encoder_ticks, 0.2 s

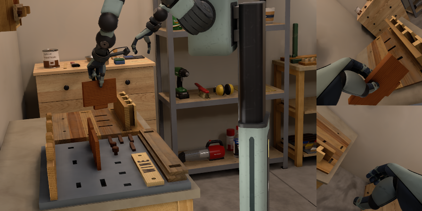R joints 149 77 34 118 53 6 -64, 468 -351 274, 1 0 -100, 98 18 1, 50, tips 13 8 105, 18 71 106, 3 71 105, -10 72 102. L joints 139 7 -25 125 -43 7 -56, 444 230 225, 1 0 -100, -79 61 -1, 7, tips 13 -29 104, 20 -49 106, 5 -49 105, -8 -36 47. Torso joints 830. Base. Camera -289 1819 540, 29 -93 -23, -96 -29 -5
3740,2926,2430,3392,2646,2121,1325,50,13,8,105,18,71,106,3,71,105,-10,72,102,3627,2123,1765,3472,1559,2131,1408,7,13,-29,104,20,-49,106,5,-49,105,-8,-36,47,830,0,0,2048

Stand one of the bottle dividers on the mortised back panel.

3740,2926,2430,3392,2646,2121,1325,50,13,8,105,18,71,106,3,70,105,-10,72,102,3605,2076,1837,3415,1565,2107,1439,0,14,-42,100,19,-41,102,5,-43,102,-8,-36,47,830,0,0,2048
